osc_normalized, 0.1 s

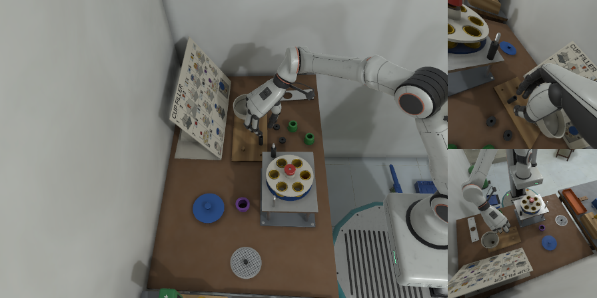R 613 -337 102, 1 0 -100, 86 50 1, 29, tips 21 41 177, 34 92 178, 9 92 178, -14 57 94, -31 55 85. Base. Camera 596 445 1173, 13 -53 -84, -99 -8 -10

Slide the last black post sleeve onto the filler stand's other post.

[0.015, 0.029, -0.032, 0.000, 0.000, 0.000, 0.57, 0.000, 0.000, 0.000, 0.000, 0.000, 0.000, 0.000, 0.000, 0.000, 0.000, 0.000, 0.000, 0.000, 0.000, 0.000, 0.000, 0.000, 0.000]
